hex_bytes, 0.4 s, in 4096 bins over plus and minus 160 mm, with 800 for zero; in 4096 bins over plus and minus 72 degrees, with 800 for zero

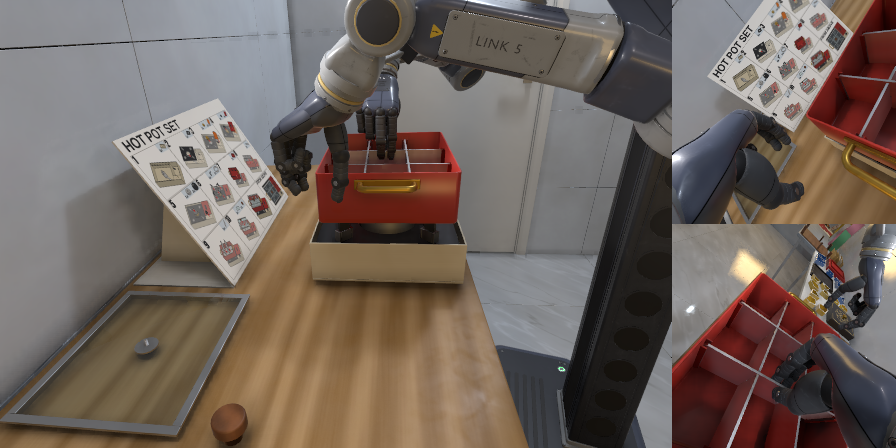R 85 210 745, -2 100 -3, -17 -3 -98, 0, tips 14 39 125, 24 52 126, 6 54 126, -10 43 56, -22 42 51. L -36 192 518, 0 100 0, 80 0 -60, 50, tips 15 -14 125, 24 -79 126, 6 -79 125, -10 -40 66, -21 -39 59. Base. Camera 399, -2 43 90, 100 5 0

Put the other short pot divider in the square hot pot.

800800800800800800E0D7F279580680288B8028018718048047FA81C7FB7F380D8008008008008008007B2800800800800800800800800800800800800800800800800800800
